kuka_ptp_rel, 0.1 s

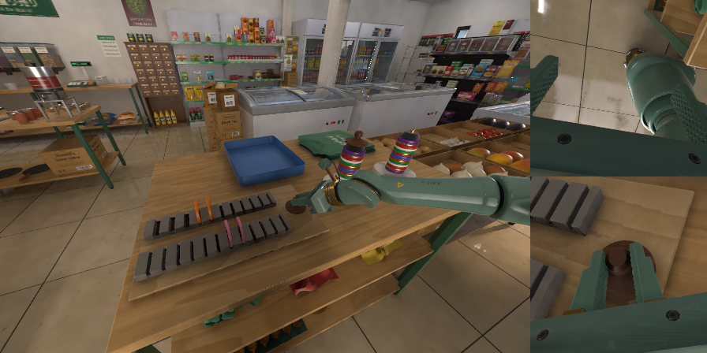R joints 107 74 -107 118 -130 31 24, 589 -272 41, 68 41 -60, 51 -86 0, 23. L joints 169 68 -129 109 164 -130 84, 433 378 230, -1 0 -100, 0 -100 0, 110. Torso joints 189. Base. Head -20 34. Camera 219 -30 420, 78 -28 -56, -34 -94 0

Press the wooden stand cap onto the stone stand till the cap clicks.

R: PTP_REL {A1 0.20, A2 0.01, A3 0.04, A4 0.02, A5 0.32, A6 0.14, A7 -0.27}
R: GRIP(17.3)
